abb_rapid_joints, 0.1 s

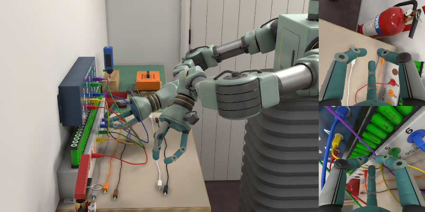R joints 67 23 -92 92 2 -57 -73, 693 0 113, 91 35 -23, -22 -8 -97, 18, tips 0 -18 147, 15 8 147, -14 8 146. L joints 87 36 -100 117 105 -140 4, 526 264 119, 42 52 -75, 47 58 67, 27, tips 0 21 147, 18 -11 147, -18 -11 147. Torso joints 423. Base. Camera 549 1194 635, -2 -93 -37, -100 2 0
T_ROB_R: MoveAbsJ [66.9,22.8,-92.1,91.7,2.1,-57.4,-72.7], vmax, fine, tool0;
T_ROB_R: g_MoveTo 18.1;
T_ROB_R: Set_thumb [0.0,-17.8,146.8];
T_ROB_R: Set_index [14.6,8.4,146.8];
T_ROB_R: Set_middle [-14.4,8.1,146.2];
T_ROB_L: MoveAbsJ [87.1,36.1,-100.1,116.9,104.9,-139.8,3.7], vmax, fine, tool0;
T_ROB_L: g_MoveTo 26.6;
T_ROB_L: Set_thumb [0.0,21.4,147.1];
T_ROB_L: Set_index [18.4,-10.6,146.8];
T_ROB_L: Set_middle [-18.3,-10.8,146.7];
Set_torso [423.0];
Set_base [0.0,0.0,0.0];

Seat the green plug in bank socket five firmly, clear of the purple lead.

T_ROB_R: MoveAbsJ [63.0,20.7,-89.1,92.6,4.3,-69.3,-70.4], vmax, fine, tool0;
T_ROB_R: g_MoveTo 22.8;
T_ROB_R: Set_thumb [0.0,-19.5,146.8];
T_ROB_R: Set_index [16.8,9.9,147.0];
T_ROB_R: Set_middle [-17.0,9.8,146.4];
T_ROB_L: g_MoveTo 26.3;
T_ROB_L: Set_thumb [0.0,21.5,147.1];
T_ROB_L: Set_index [18.5,-10.7,146.8];
T_ROB_L: Set_middle [-18.4,-10.9,146.6];
Set_base [0.2,0.0,0.0];
